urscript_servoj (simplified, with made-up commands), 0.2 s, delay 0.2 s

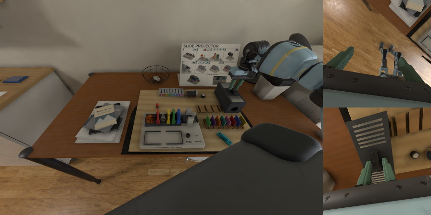R joints 114 74 -89 67 -91 90 17, 479 -633 132, -1 -1 -100, 41 91 -1, 26. L joints 150 57 -86 107 -60 115 -123, 397 304 401, 0 0 -100, 0 -100 0, 110. Torso joints 418. Base. Head -24 47. Camera 180 -33 519, 62 -28 -73, -41 -91 0
right: servoj([1.9846, 1.2958, -1.5450, 1.1752, -1.5864, 1.5717, 0.3041])
right: rq_move(195)
left: servoj([2.6190, 1.0034, -1.4931, 1.8637, -1.0520, 2.0136, -2.1469])
left: rq_move(0)
set_torso([0.418])
set_base([0.000, 0.000, 0.0000])
set_head([-0.4231, 0.8244])

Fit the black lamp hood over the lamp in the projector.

right: servoj([1.9504, 1.2945, -1.5507, 1.1735, -1.5801, 1.5312, 0.3043])
